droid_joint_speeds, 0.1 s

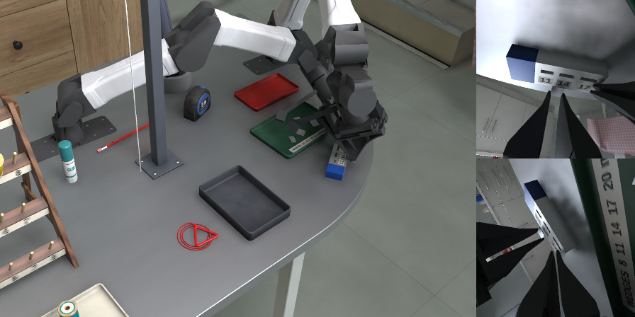R joints 67 68 42 34 143 -36, 425 172 29, 87 1 -49, -49 10 -87, 4. L joints 25 30 87 48 116 57, 475 154 33, 39 30 -87, -59 81 1, 14. Camera 1068 -639 866, -58 47 -67, 60 80 4

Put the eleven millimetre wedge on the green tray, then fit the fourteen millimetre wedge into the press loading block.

[0.00, 0.00, 0.00, 0.00, 0.00, 0.00, 0.94, 0.00, 0.00, 0.02, -0.01, -0.01, 0.01, 0.82]
